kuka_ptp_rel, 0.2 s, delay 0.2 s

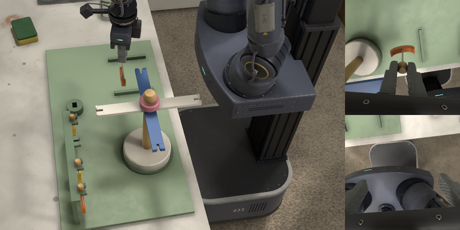R joints -46 -3 -1 105 -14 93 46, 263 -105 331, 0 0 -100, 0 -100 0, 110. L joints -37 20 -28 92 -11 74 -1, 446 177 241, 0 0 -100, -24 -97 -1, 15. Torso joints 456. Camera 556 1132 1216, -16 -60 -78, -98 18 7

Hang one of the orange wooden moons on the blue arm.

L: PTP_REL {A1 -0.40, A2 -1.19, A3 0.10, A4 1.54, A5 -0.59, A6 -0.31, A7 0.68}
L: GRIP(0.0)
